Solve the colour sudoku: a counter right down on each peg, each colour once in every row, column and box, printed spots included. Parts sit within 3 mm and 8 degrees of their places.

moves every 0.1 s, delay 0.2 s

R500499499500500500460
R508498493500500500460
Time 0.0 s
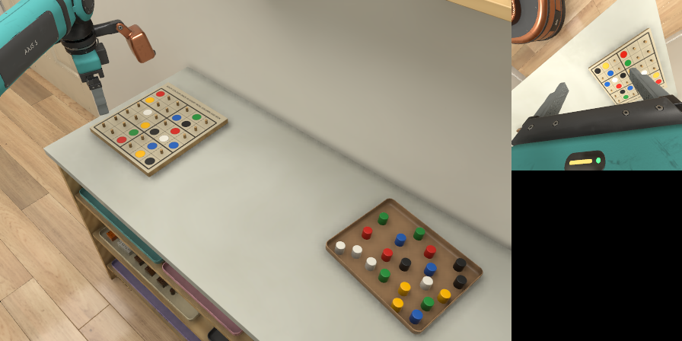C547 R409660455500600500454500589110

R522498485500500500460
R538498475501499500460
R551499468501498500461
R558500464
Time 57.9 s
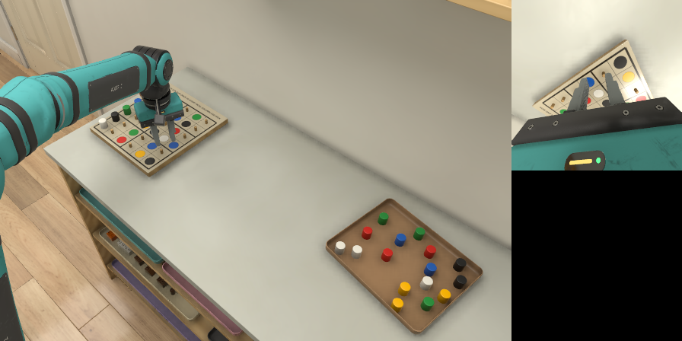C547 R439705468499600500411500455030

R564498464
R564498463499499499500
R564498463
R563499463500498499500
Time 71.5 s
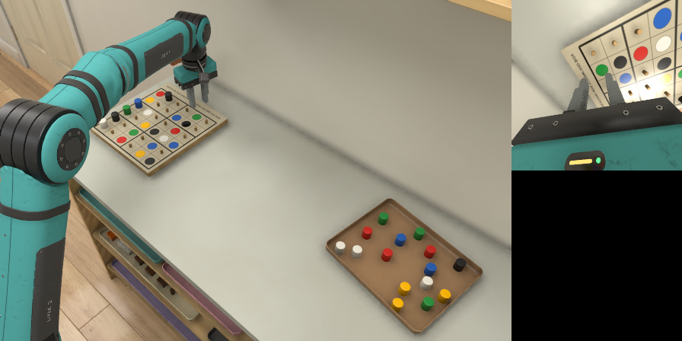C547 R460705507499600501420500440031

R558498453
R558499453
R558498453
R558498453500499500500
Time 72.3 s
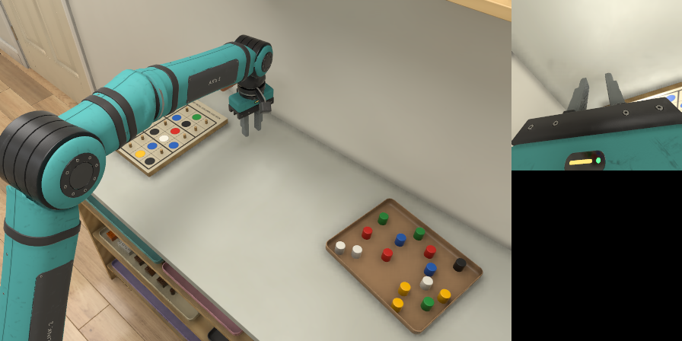C547 R496705478500600500421500439031

R558498453
R558498453500499499500
R558498453
R558498453
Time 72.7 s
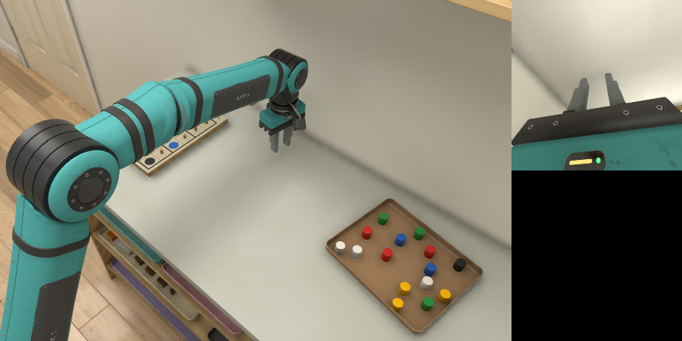C547 R518705462499600500421500438031

R558498453
R558499454
R558499454
R558499454500499500500
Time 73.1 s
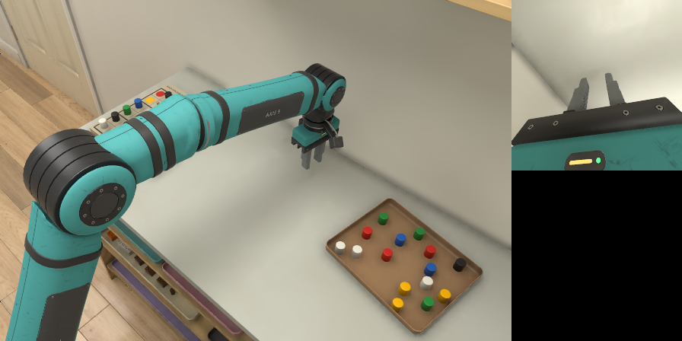C547 R537705447500600500422500438031

R557500453
R557502453
R555507455499499499500
R551512459
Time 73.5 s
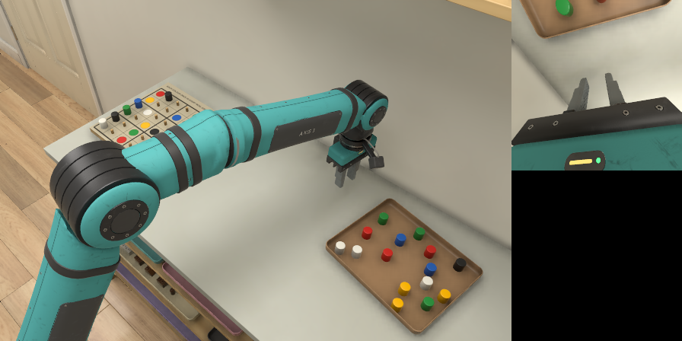C547 R554705434499600501422500437031

R539517468
R526520478
R513515489
hold
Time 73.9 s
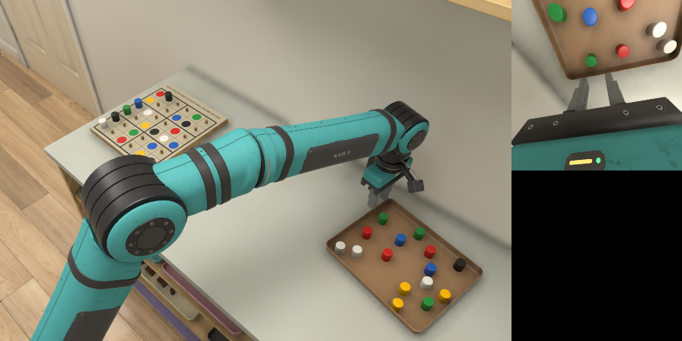C547 R573709419500600500423500437031

R501502498
hold
hold
hold
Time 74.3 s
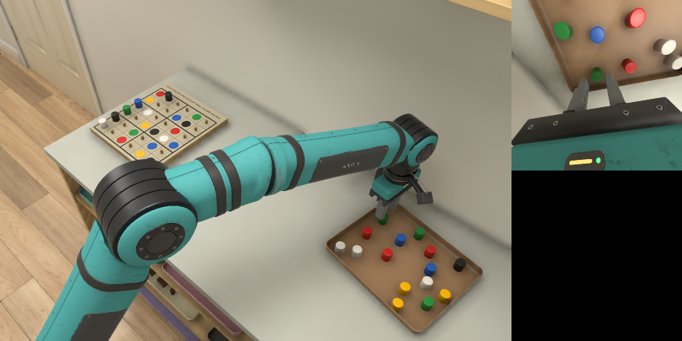C547 R577713416500600500423500437031

hold
hold
R499499501
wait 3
R500500499
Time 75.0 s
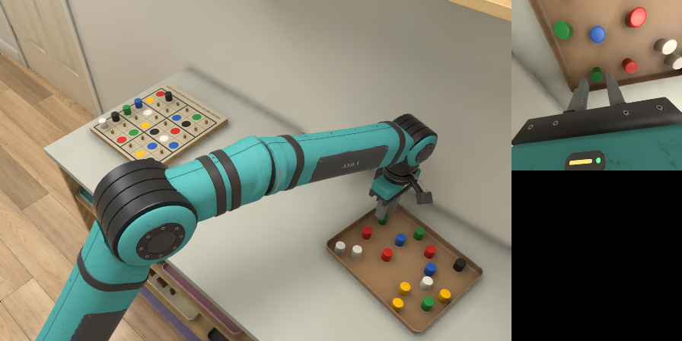C547 R577713416500600500423500437031

R499507498
R499514498
R499517498
R499514499
R499508499
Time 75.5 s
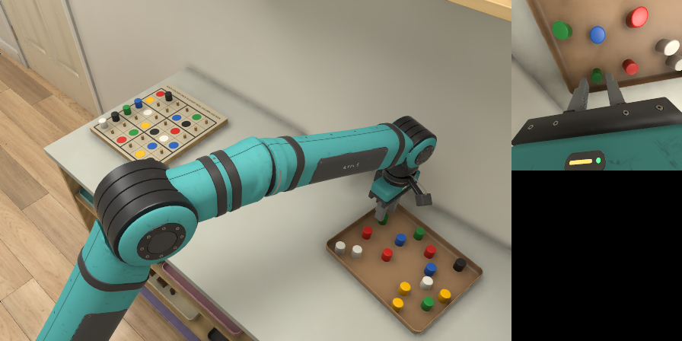C547 R577715416500600500423500437031

hold
hold
R500499499500500500481
hold
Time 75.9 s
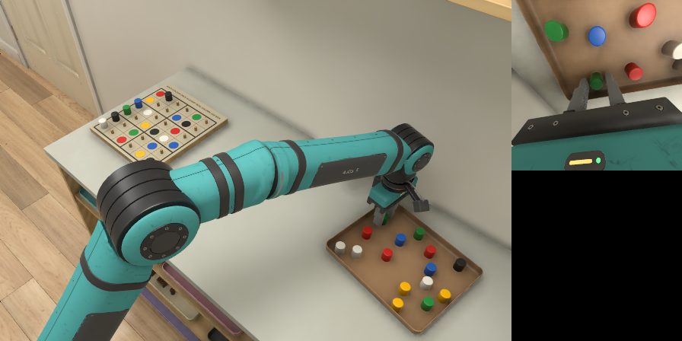C547 R576719416500600500423500437031

hold
R499499500
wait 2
R499484500
R496470502
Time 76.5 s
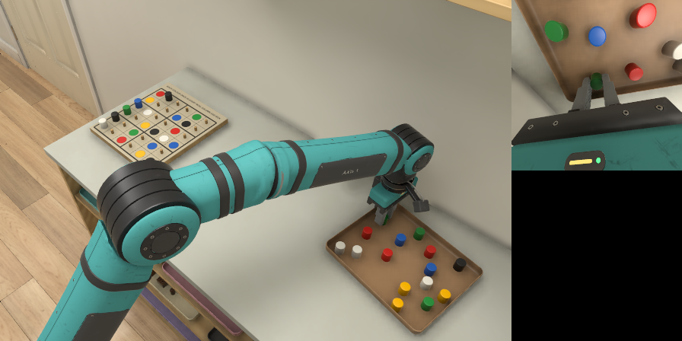C547 R577719416500600500423500437020

R484459510
R468460520500501500500
R454471531
R444482537500502500500
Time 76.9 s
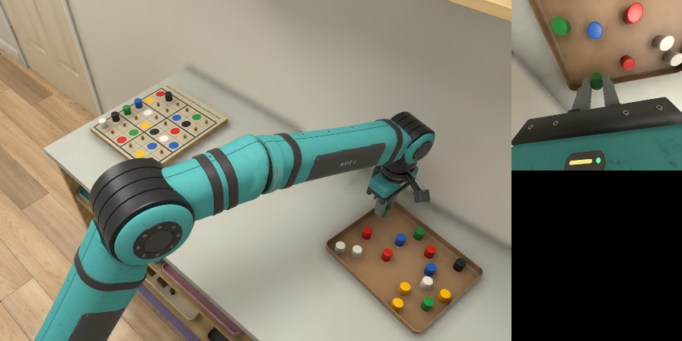C547 R574711418500600500423500437020

R440492541
R439496542501502500500
R438498541501502501500
R438498541501502501500
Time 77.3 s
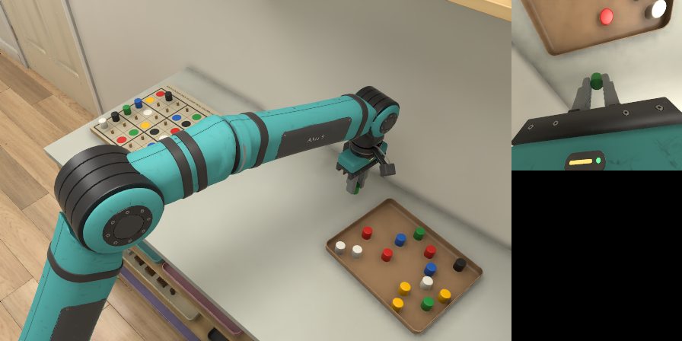C547 R556705430501600499421500438020

R438498541501502501500
R438499541500502500500
R439498541500502500500
R438498541500502500500
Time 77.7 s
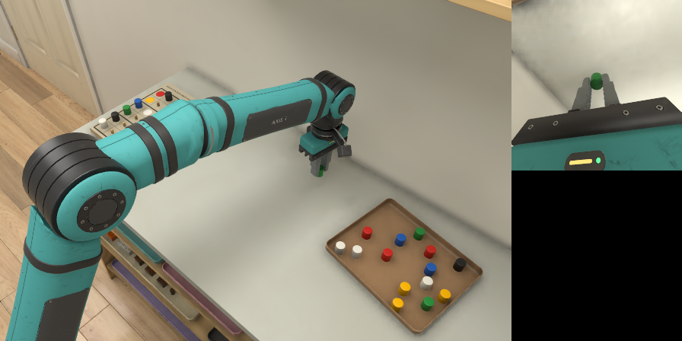C547 R536705444500600500420500440020

R439499541501503501500
R439498541
R439498541501502501500
R438498541501502500500
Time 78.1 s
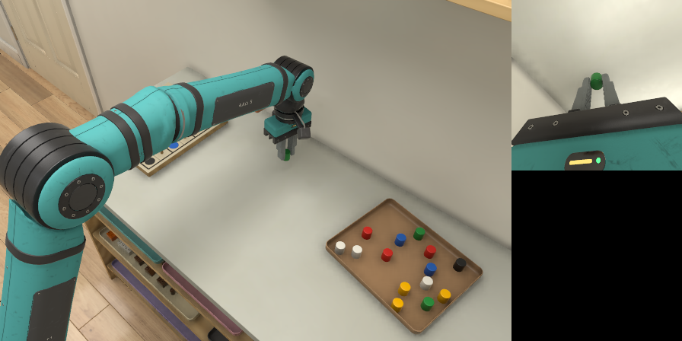C547 R519705456501600499419500442020

R438498541500502500500
R438498541500502500500
R438499541500502501500
R438499541501502501500
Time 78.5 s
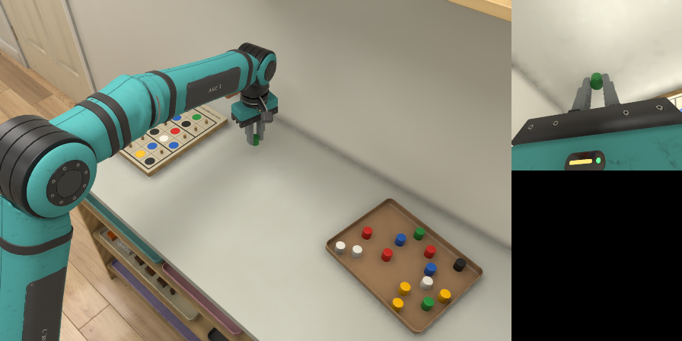C547 R496705471501600500417500444020

R438498541501502501500
R438498541501502500500
R438498541501502500500
R439499541500502500500
